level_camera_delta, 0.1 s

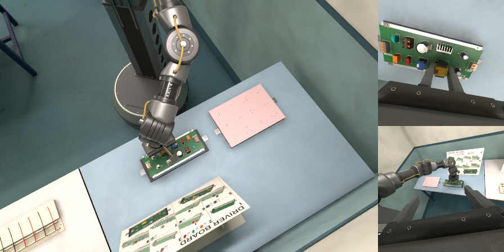R -443 425 587, 68 56 -47, -61 9 -79, 110. L -167 970 271, 0 100 0, -88 0 -48, 31. Camera 1037, -7 93 36, 100 7 0

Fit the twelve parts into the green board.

R500500500500500500500 L500503500500500500490
